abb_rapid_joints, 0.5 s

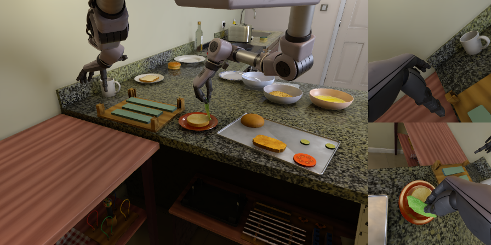R joints 3 18 88 -142 83 111, 404 -231 113, -10 -24 -97, 37 89 -26, 0, tips 14 40 126, 21 52 126, 5 52 126, -11 47 122, -28 49 109. L joints 50 -8 29 133 44 -125, 734 152 163, 18 14 -97, -87 -45 -22, 96, tips 15 12 123, 26 -105 124, 5 -106 125, -16 -106 122, -40 -102 103. Torso joints 743. Base. Camera -383 378 530, 75 -47 -47, -53 -85 -1
T_ROB_R: MoveAbsJ [3.4,17.8,87.7,-141.9,83.2,110.8], vmax, fine, tool0;
T_ROB_R: g_MoveTo 0.0;
T_ROB_R: Set_thumb [14.3,40.0,125.6];
T_ROB_R: Set_index [20.8,52.2,125.9];
T_ROB_R: Set_middle [5.0,51.8,126.3];
T_ROB_R: Set_ring [-10.7,47.0,121.8];
T_ROB_R: Set_little [-28.4,48.8,109.5];
T_ROB_L: MoveAbsJ [49.8,-7.9,29.3,133.4,43.9,-124.9], vmax, fine, tool0;
T_ROB_L: g_MoveTo 96.0;
T_ROB_L: Set_thumb [15.0,12.0,123.1];
T_ROB_L: Set_index [25.9,-105.4,124.4];
T_ROB_L: Set_middle [5.0,-106.2,125.3];
T_ROB_L: Set_ring [-16.1,-106.4,121.7];
T_ROB_L: Set_little [-39.7,-102.0,103.2];
Set_torso [742.7];
Set_base [0.0,0.0,0.0];

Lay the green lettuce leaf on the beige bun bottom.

T_ROB_R: MoveAbsJ [5.7,11.7,82.3,-147.8,80.6,109.0], vmax, fine, tool0;
T_ROB_R: Set_thumb [15.4,49.0,122.9];
T_ROB_R: Set_index [19.8,45.2,123.2];
T_ROB_R: Set_middle [5.0,47.7,124.4];
T_ROB_R: Set_ring [-11.3,46.9,121.8];
T_ROB_R: Set_little [-28.7,48.7,109.5];
T_ROB_L: MoveAbsJ [49.7,-7.9,29.4,133.4,43.9,-124.9], vmax, fine, tool0;
